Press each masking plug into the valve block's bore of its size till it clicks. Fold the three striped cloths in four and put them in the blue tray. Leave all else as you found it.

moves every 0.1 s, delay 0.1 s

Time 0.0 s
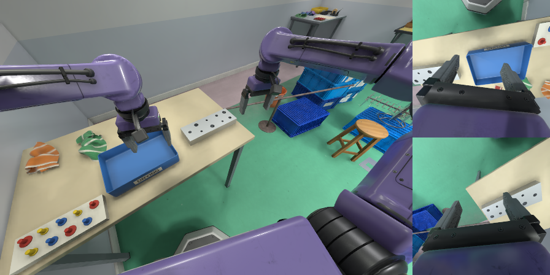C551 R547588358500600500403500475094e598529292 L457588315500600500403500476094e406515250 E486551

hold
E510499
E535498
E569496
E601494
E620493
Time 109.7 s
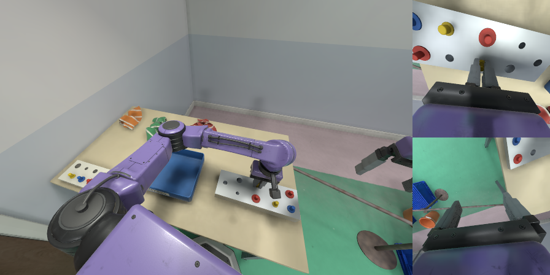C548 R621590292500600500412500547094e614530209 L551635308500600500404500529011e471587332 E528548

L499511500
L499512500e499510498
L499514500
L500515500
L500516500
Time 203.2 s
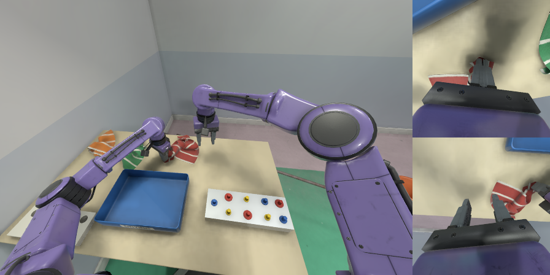C544 R499610356500600500401500485049e555540294 L446644359500600499420500560001e397600292 E503544

L488480497500515500500
L487481497500516500500
L486483498500516500500
L484485498500517500500
L485488498499515500500
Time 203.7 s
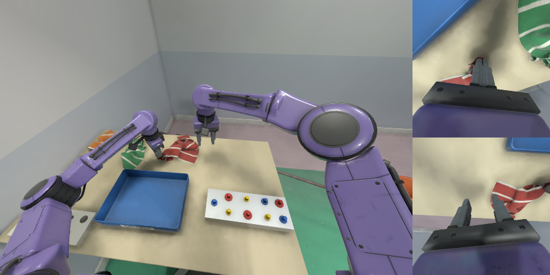C544 R499610356500600500401500485049e555540294 L440635358500600500436500577001e393596291 E503544

L486491499499513500500
L489494499500510500500
L492496500500508500500e495493498
L496498499
hold
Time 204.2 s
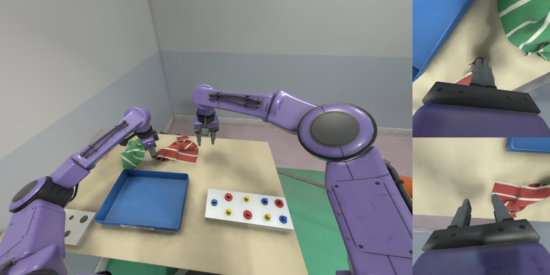C544 R499610356500600500401500485049e555540294 L434631358500600500451501587001e390593289 E503544

hold
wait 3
R500500500500497500500
R500500501500495500500
R499501501500491500500
R498502502500488500497
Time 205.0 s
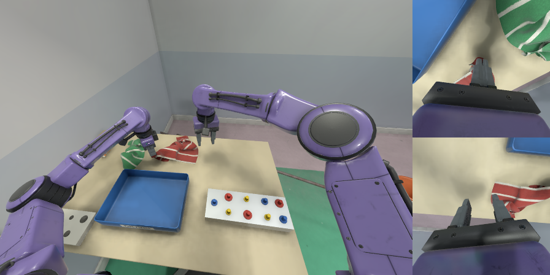C544 R499610356500600500402500481049e555541294 L434631358500600499451501587001e389592289 E503544

R497503502500485500500
R496504503500482500500
R495507502500481500500
R494509503500480500500
R494510503500481500500
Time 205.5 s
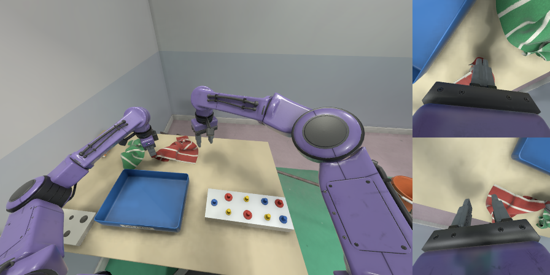C544 R498612357500600500410500456046e554543296 L434631358500600499451501587001e389592289 E503544

R493512503500480500496
R493513502500481500500
R492515502500480500500
R491516502500481500500e496517505
R491518502501480500497
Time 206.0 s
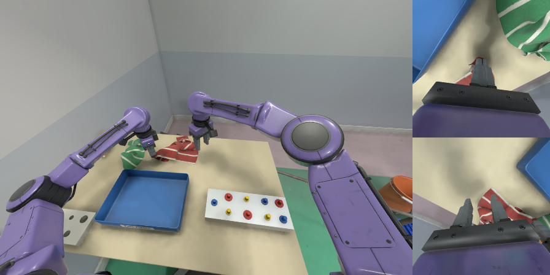C544 R494618358500600499428500430042e551549298 L434631358500600499451501587001e389592289 E503544

R491519502501481500500
R490520502500480500500
R490521502500481500500
R489522501500480500497
R489523502500481501500
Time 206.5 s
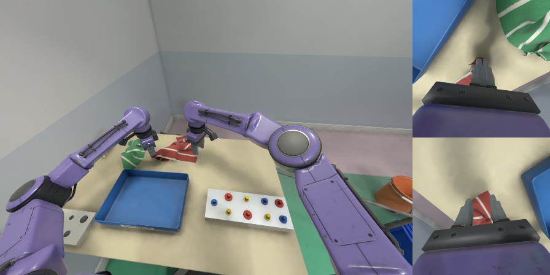C544 R490628359500600500453500412036e548557300 L434631358500600499451501587001e389592289 E503544

R489525501500481501500
R489528502501483500500
R489530501501485500500
R491527501501488500500
R493521500500491500500
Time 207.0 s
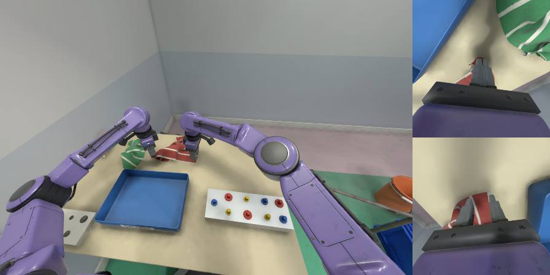C544 R485640360500600500479500402036e542566300 L434631358500600499451501587001e389592289 E503544

R497512500
R499505500 L500499500
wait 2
L500500500
R500500500
R500503500
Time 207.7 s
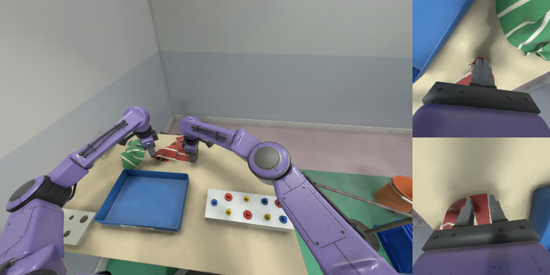C544 R483644360500600500484500401036e539571300 L434631358500600499451501587001e389592289 E503544

R500506500500500501500
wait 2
R500501500
hold
R500500500
hold
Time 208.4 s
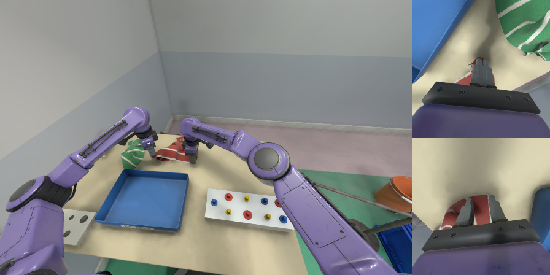C544 R483646360499600500484500401036e539572300 L434631358500600499451501587001e389592289 E503544

R500501500
R500502500
R500503500
R500503500
R500504500
hold
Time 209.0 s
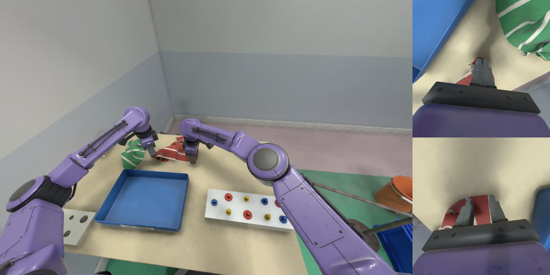C544 R483647360499600500484500401036e539572300 L434631358500600499451501587001e389592289 E503544

R500503500
R500503500501499500495
R500504499
R501504499500500500500
hold
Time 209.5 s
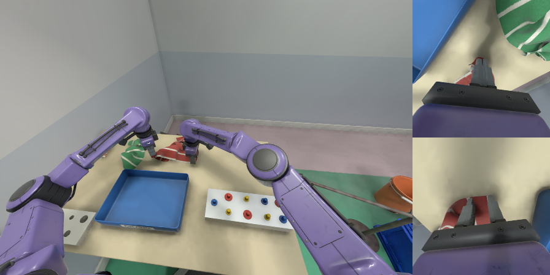C544 R483648360499600501485501401031e539573300 L434631358500600499451501587001e389592289 E503544

R500503500499500500496
hold
R500503500500500500496
hold
R500503500500500500497
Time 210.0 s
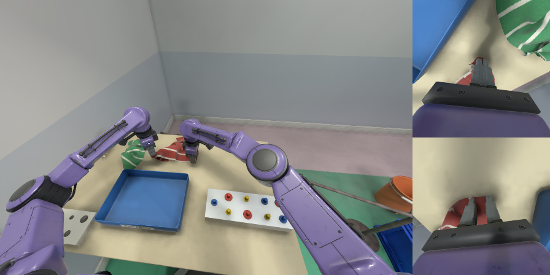C544 R483648360499600500485500401024e539573300 L434631358500600499451501587001e389592289 E503544

hold
R500503500500500500497
hold
R500503500500500500497
hold
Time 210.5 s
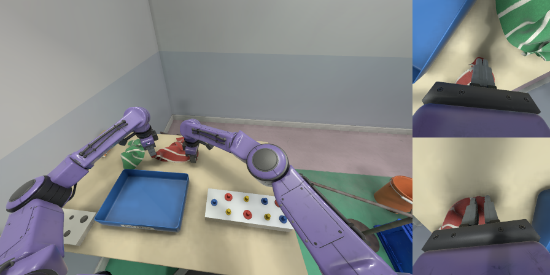C544 R483648360500600501485501401018e539572300 L434631358500600499451501587001e389592289 E503544

R500503500499500500496
hold
hold
hold
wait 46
R500503499500500500497
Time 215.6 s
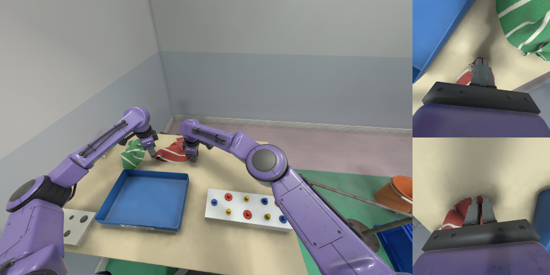C544 R483648360500600500485500401011e538573300 L434631358500600499451501587001e389592289 E503544

hold
hold
hold
R500504500500500500495
R500503500
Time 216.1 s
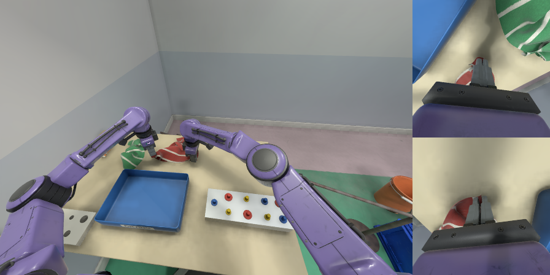C544 R483648360500600501484501401002e539573300 L434631358500600499451501587001e389592289 E503544

hold
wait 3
R500498499 L500500502500503500500
R500492498500499500500 L499499504500506500500
R500483497 L499497506500510500500
R501475496499498500500 L499495507500512500500
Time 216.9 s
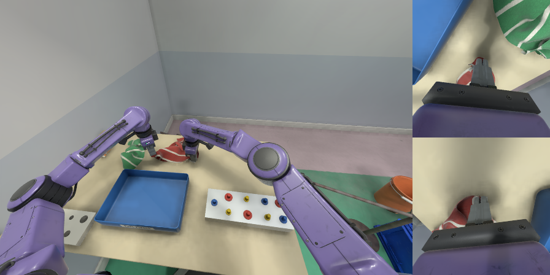C544 R483646360500600501485501401002e539572300 L434631358500600499455501589001e390592289 E503544

R501467495499498500500 L500491509501515500500
R502462494499497500500 L500487509501518500500e505492507
R502458495 L500484508501520500500
R504457496500498500500 L500481506500520500500
R504456497 L502477503500517500500
